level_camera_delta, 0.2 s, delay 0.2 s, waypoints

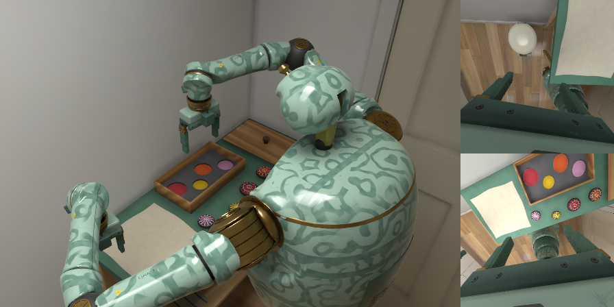R -75 828 1075, 0 100 0, 73 0 68, 102. L -313 959 749, 0 100 0, 77 0 64, 94. Base. Camera 1944, 1 63 77, 100 -1 0

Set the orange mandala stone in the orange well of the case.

R540501541500498500494 L505501513500516500489 B500500500
